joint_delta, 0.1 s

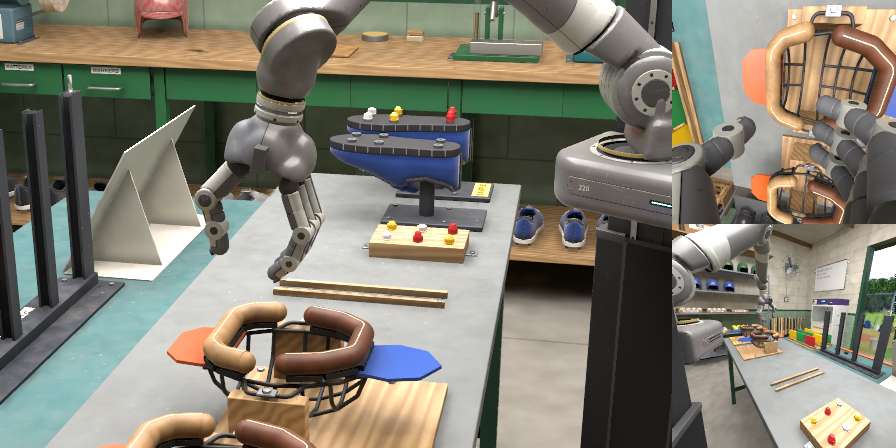R joints 50 47 53 85 -71 74 -125, 679 -226 256, 11 -17 -98, -46 86 -20, 62, tips 0 -43 175, 30 42 178, 0 42 178, -30 42 178. Torso joints 815. Base. Camera 1635 729 746, -72 -61 -32, -65 76 0

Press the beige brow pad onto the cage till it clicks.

R496493502499505509497501t500499500i500501500m500501500r500501500 B500500500
